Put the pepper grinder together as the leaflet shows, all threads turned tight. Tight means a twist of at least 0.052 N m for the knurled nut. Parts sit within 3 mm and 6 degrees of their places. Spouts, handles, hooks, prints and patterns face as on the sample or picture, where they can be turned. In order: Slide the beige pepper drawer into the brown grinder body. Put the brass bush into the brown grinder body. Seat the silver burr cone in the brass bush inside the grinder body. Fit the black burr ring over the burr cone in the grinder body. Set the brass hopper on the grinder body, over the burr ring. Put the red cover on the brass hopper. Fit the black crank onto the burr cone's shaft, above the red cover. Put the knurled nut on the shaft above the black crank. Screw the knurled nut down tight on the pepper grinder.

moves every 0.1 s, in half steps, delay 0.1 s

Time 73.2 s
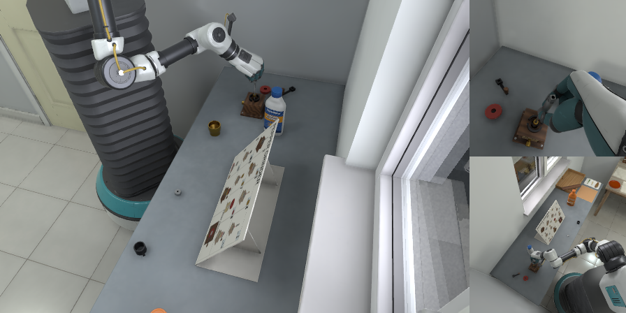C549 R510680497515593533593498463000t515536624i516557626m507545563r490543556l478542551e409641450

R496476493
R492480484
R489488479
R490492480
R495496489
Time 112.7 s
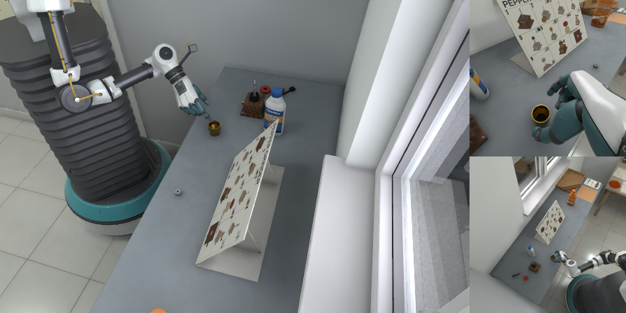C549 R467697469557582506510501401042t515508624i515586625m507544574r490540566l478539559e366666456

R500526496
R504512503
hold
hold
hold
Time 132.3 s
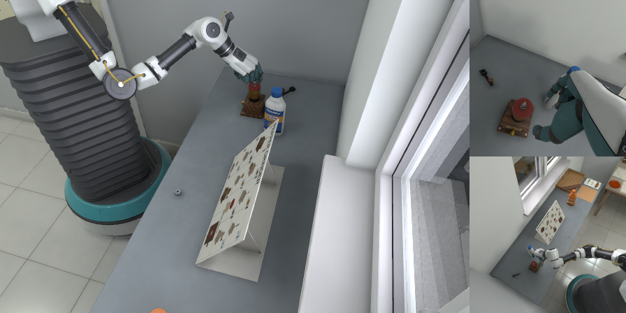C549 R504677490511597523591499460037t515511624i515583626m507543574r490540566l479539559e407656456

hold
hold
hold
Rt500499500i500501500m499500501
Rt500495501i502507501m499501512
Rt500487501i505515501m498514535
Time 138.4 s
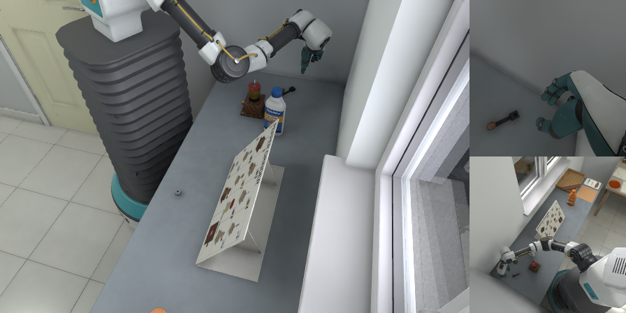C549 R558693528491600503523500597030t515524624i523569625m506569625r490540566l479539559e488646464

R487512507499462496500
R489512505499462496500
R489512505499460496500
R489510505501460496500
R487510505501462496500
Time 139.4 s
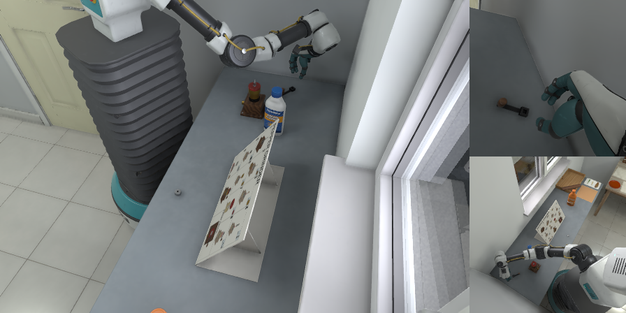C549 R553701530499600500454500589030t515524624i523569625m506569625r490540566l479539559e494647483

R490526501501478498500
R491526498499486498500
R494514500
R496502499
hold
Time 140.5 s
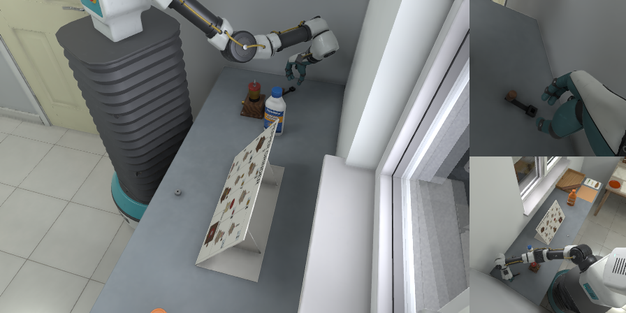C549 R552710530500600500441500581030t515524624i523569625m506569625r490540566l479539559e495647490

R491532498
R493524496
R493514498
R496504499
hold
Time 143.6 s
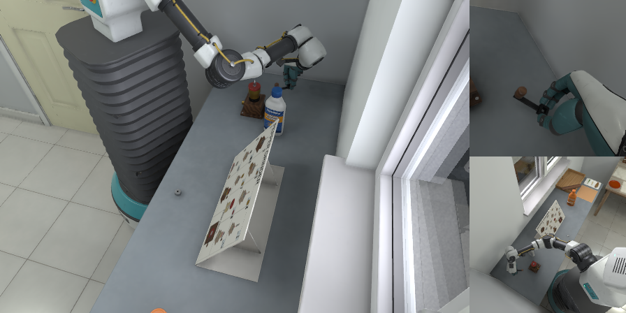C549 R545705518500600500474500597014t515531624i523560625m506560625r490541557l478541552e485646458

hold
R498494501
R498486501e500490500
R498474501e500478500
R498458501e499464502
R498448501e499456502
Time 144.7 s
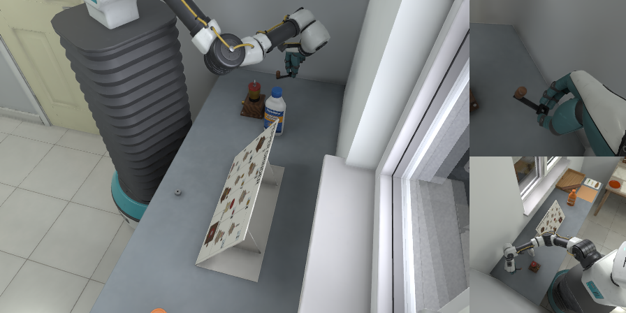C549 R546690518500600500474500597014t515531624i523560625m506560625r490542556l478542551e485633458

R498460501e497460505
R496460501e499460504
R496460501e499460502
R496460501e499460502
R498462501e499462504
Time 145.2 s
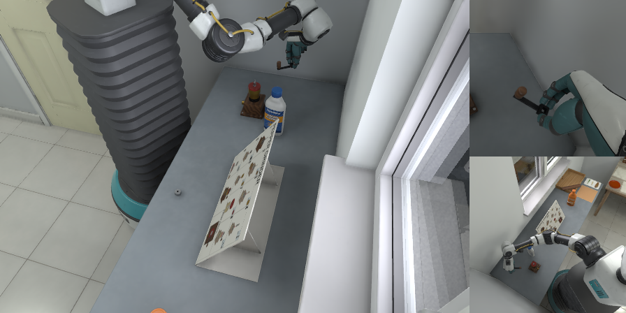C549 R545680518500600500474500597014t515531624i523560625m506560625r490542556l478542551e484623459

R498472501e498466509
R498486501e498480507
hold
hold
hold
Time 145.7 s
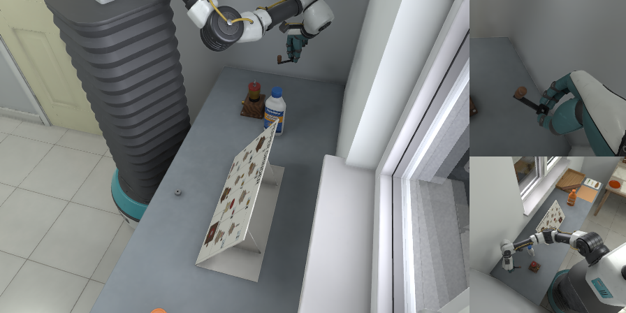C549 R545675518500600500474500597014t515531624i523560625m506560625r490542556l478542551e484616461

hold
hold
B498499502
Rt500512497r500501499 B493498507
B485495515
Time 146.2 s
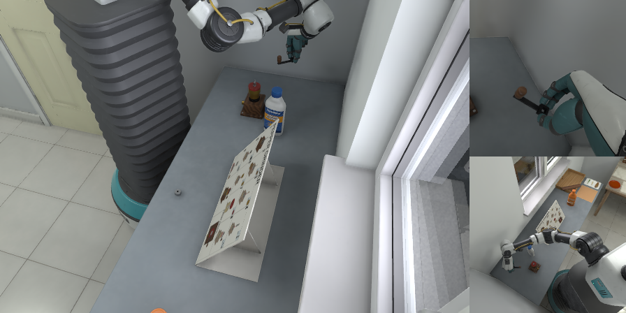C549 R545675518500600500474500597014t515531624i523560625m506560625r490542556l478542551e484617460

B477492522
R495492495 B470489529
B464486535
B458484541
B454483546
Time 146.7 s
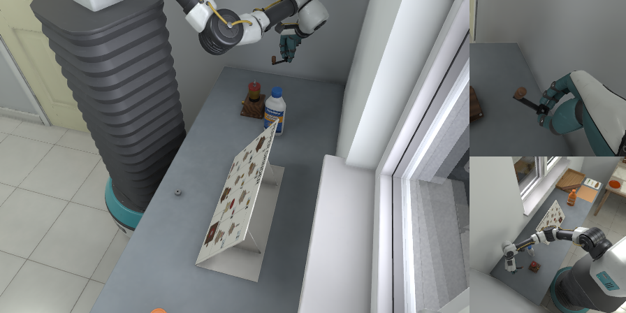C549 R539675518500600500465500594014t514531625i523560625m506560625r490543556l478542551e483616455

B453482548
B450480550
B450480550
B450480550
B453482547
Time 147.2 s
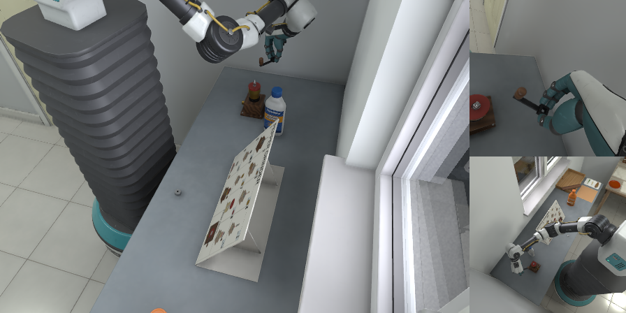C549 R526675518500600500448500586014t514531625i523560625m506560625r490543556l478542551e483617446

B456483544
B461485539
B466487534
B473490527
B480493520
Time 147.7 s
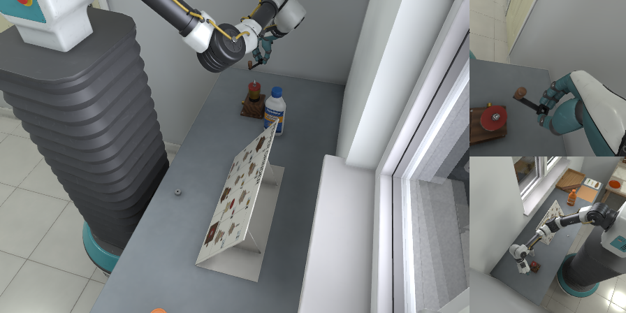C549 R515675515500600500435500576014t514531625i523560625m506560625r490543556l478542551e484617437

B487496513
hold
hold
hold
hold
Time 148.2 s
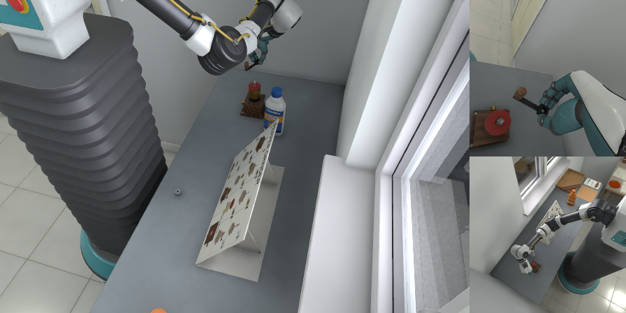C549 R512675514500600500432500574014t514531625i523560625m506560625r490543556l478542551e485617435

hold
hold
hold
hold
hold
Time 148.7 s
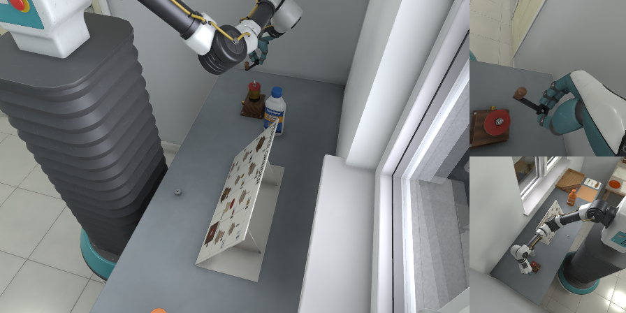C549 R513675514500600500432500574014t514531625i523560625m506560625r490543556l478542551e485617435

R500496492500508500500
R500496484500516500500
R500494471500526500500
R500492465500532500500
R501492459500536500500
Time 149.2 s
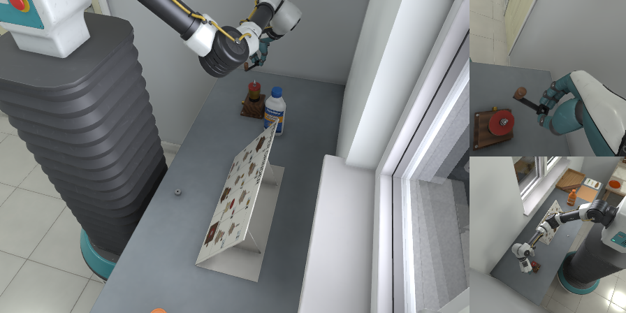C549 R513675511500600500441500581014t514531625i523560625m506560625r490543556l478542551e486614428

R501494459500536500500
R498498463500534500500
R497504469500530500500
R494516480500520500500
R492524490
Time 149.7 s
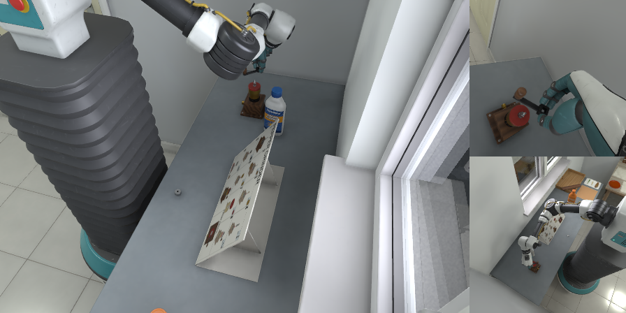C549 R513675501500600500468500595014t514531625i523560625m506560625r490543556l478542551e491601411

R492520498
hold
hold
hold
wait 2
R500496502
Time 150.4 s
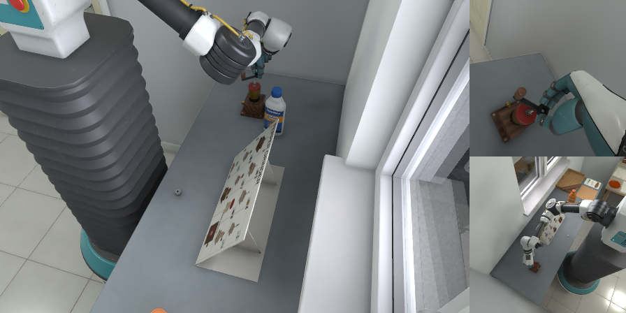C549 R513679500500600500471500596014t514531625i523560625m506560625r490543556l478542551e489604410

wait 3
R494498501499500504500
R490498498498498508500
R488500497498496510500
R489502495498496508500
R490504498501498506500
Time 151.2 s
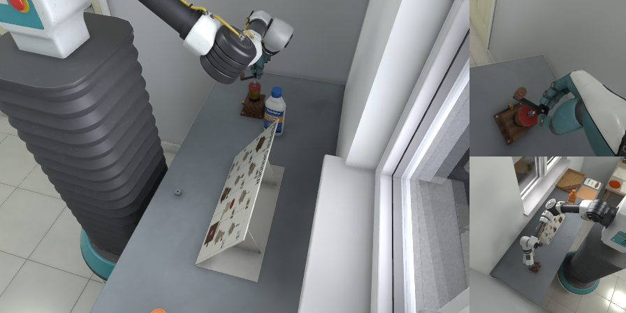C549 R512679500496600499470500595014t514531625i523560625m506560625r490543556l478542551e489604411

R494506499
R496508499500500502500
R498508500
R498508502
R498510502
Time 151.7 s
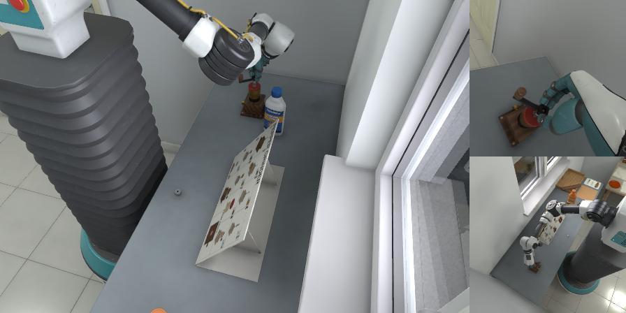C549 R510681499492600499469499595014t514531625i523560625m506560625r490543556l478542551e488606411

R498508502
R498506500
R498502500
hold
hold
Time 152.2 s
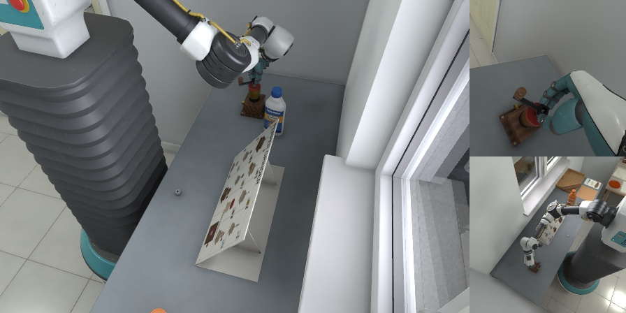C549 R510684499492600499469499595014t514531625i523560625m506560625r490543556l478542551e486609412

R498498502
R498500502
R498504500498498500500
R500506500
R500506502
R498508502
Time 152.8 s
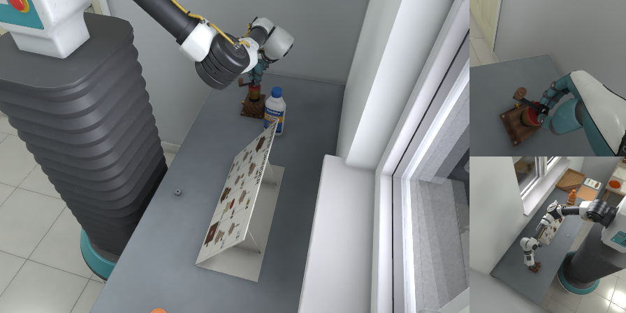C549 R510685499493600498468499595014t514531625i523560625m506560625r490543556l478542551e486610413

R498506502
R498502502
hold
hold
R498498500500486498500
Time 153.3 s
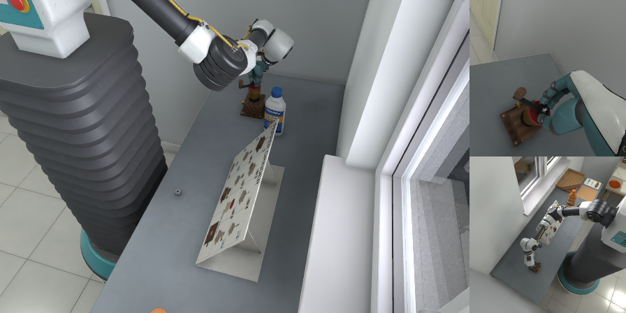C549 R510687499492600498468499595014t514531625i523560625m506560625r490543556l478542551e484612414

R498498500502472498500
R498496502502464500500
R498496502500462500500
R498496502500464500500
R498496502500464500500
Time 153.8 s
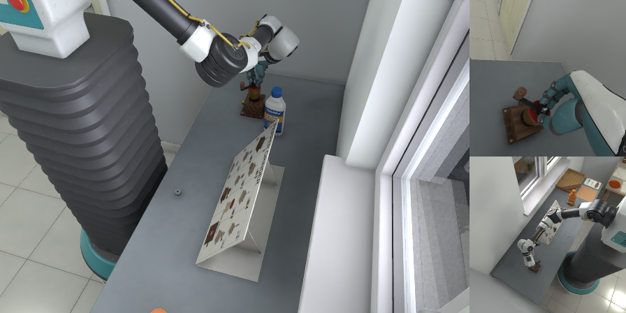C549 R510687499494600498447499585014t514531625i523560625m506560625r490543556l478542551e485614419

R498496502498464500500
R498496500498464500500
R498496500500464500500
R498496500500464500500
R498496502498464500500
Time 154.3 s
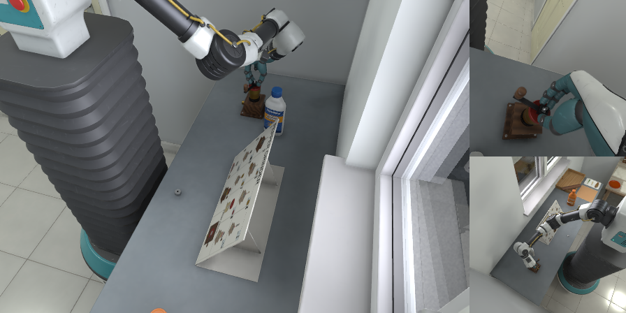C549 R510687499495600496421499561014t514531625i523560625m506560626r490543556l478542551e484617430

R498496502498464500500
R498496500498464500500
R498496500500464500500
R498496500500464500500
R498496500500462500500
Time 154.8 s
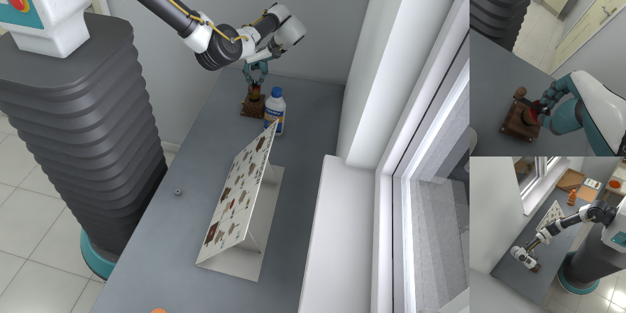C549 R510687499497600494405499532014t514531625i523560625m506560626r490543556l478542551e482619442

R498496500498464500500
R498496500498466498500
R498496500498478498500t502511497m500493497
R500496500500494500500
R500496500500512500500
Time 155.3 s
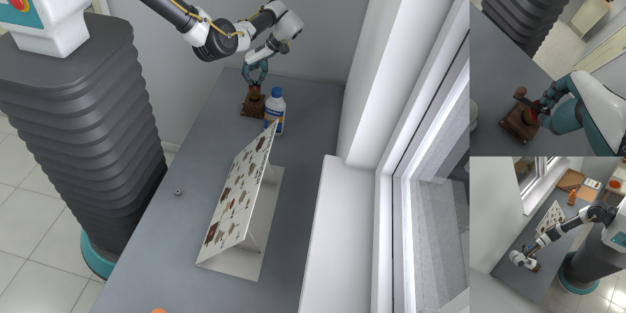C549 R510687499499600493400499506014t515531625i523560625m506560626r490543556l478542551e479620452

R500496498500526500500
R500496498500532498500
R500496498500530498500
R498496500500520500500
hold
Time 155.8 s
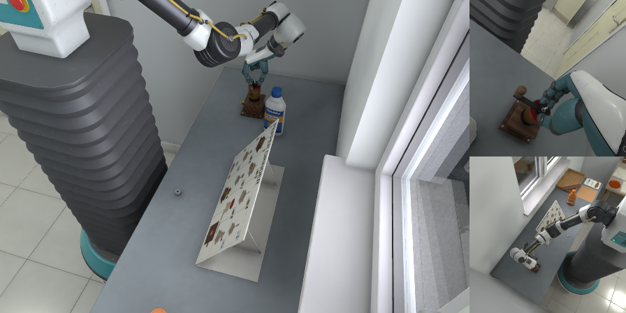C549 R510687499498600494403499526014t515531625i523561626m506560625r490543556l478542551e481620446

hold
Rt500508498i499495499m500495498
Rt500503499i500498499m500498499
Rt500499500i500501500m500501500
Rt500497500i500503500m500503500
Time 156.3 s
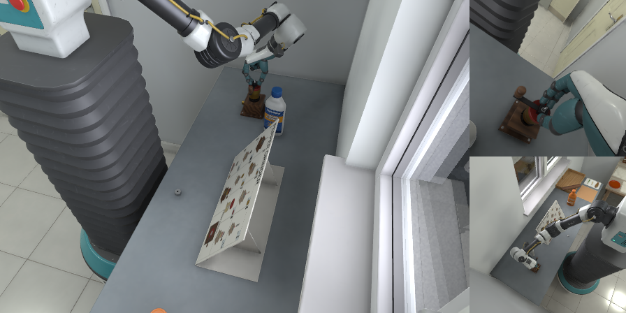C549 R510687499497600494404499528015t515531625i523561626m507560625r490543556l478542551e481620445

Rt500495500i500505500m500505500
Rt500492500i500509500m500510500r500498504l500498503
R498498500t500495500i500507500m500508500r500499503l501497505
Ri500504500m500504500r500498507l501497505
Rr500499504l501499505
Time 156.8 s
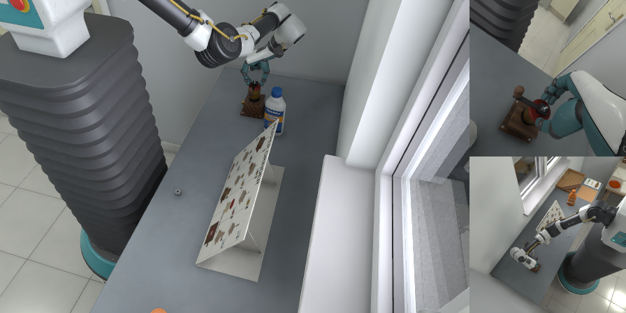C549 R510687499497600494404499528032t515523625i523570626m507570626r490541559l478540554e481619445

hold
Rr500500502l500500503
Rr500500502
R498494500t500501500r500500502
R498476500r500500502
R498458500r500500502
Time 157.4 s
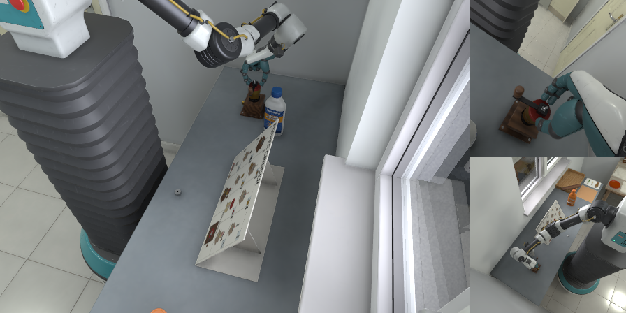C549 R510687499497600494404499528032t515523625i523570626m507570625r490540564l478539559e481619445

R498444500500506498500
R498444500498514500500
R498460500498522500500
R498482502498530500500
R497494503498536500500
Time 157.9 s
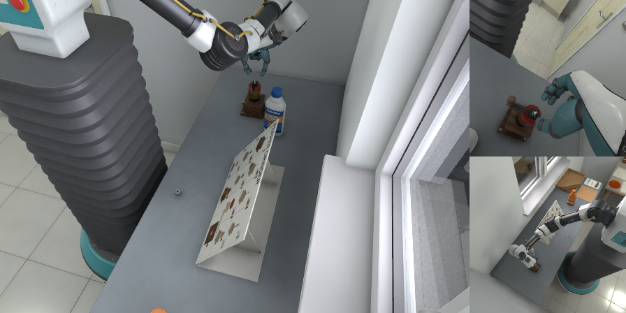C549 R510676499497600493407500537031t515524625i523570626m507570625r490540566l478539559e486616437

R499496504500536500500
R499496504500536500500
R500496502498536500500
R500496502498532500500
R500496502498528500500
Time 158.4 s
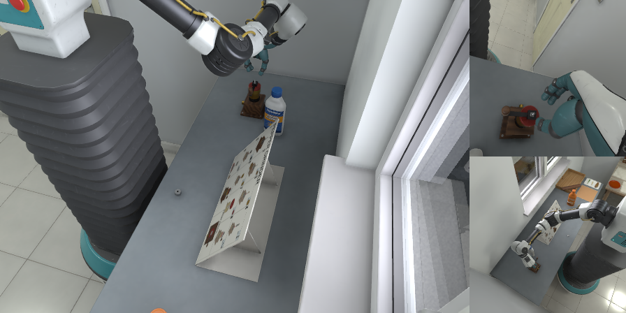C549 R510675500495600492424501564031t515524625i523570626m507570625r490540566l478539559e488612427

R498496502500522500500
R498496502500516500500
hold
hold
hold
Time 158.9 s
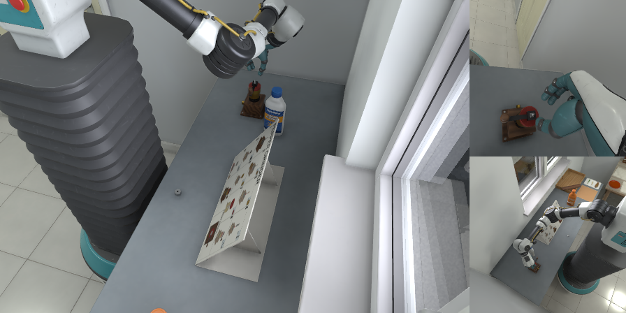C549 R511675500494600493436502577031t515524625i523570626m507570625r490540566l478539559e489609422

Rt500499500i500501500
Rt499491501i499510502m499491494
Rt499479501i496523501m498478477
Rt500469500i496531499m499476461
Rt501472497i495526496m502485461
Rt501482497i495514497m502496474
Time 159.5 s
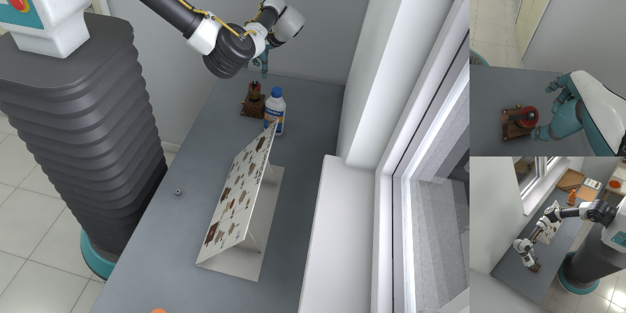C549 R511675500494600493436502577057t515499626i520597627m506546595r490540566l478539559e489609422

Rm500498489
Rm500499494
Rm500499496
B500501499
B502504494
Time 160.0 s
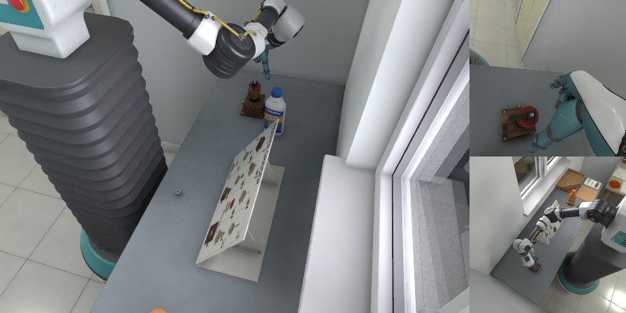C549 R511675500494600493436502577072t515488623i516605624m506544575r490540566l478539559e489609422

R498496502 B505511485
B508519474
B511526463
B515532454
B518538446
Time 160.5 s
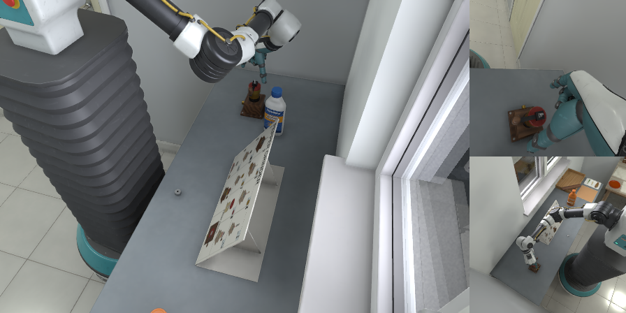C549 R507675495493600493443501582072t515488623i516605624m506543575r490540566l478539559e481609419

B520543439
B522547434
B524551428
B526553423
B527553422
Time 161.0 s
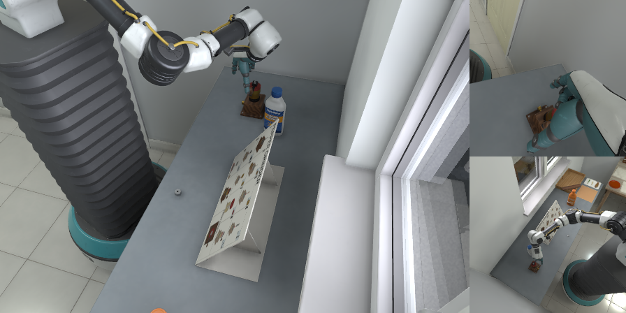C549 R497675484492600495463501593072t515488623i516605624m506543575r490540566l478539559e452609417

B527555421
B526555422
B526553424
B525550427
B523547432
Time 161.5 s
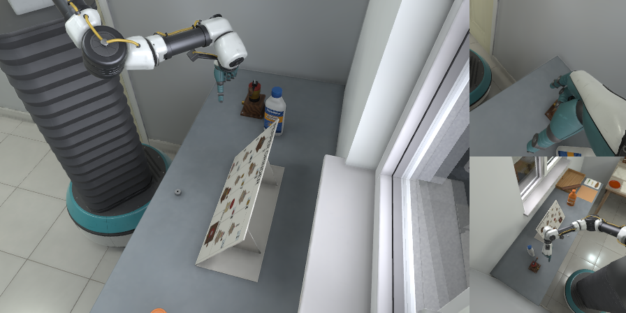C549 R479675473491600498495501600072t515488623i516605624m506543575r490540566l478539559e418609423

B520543438
B518538446
B515532454
B511526463
B508519473
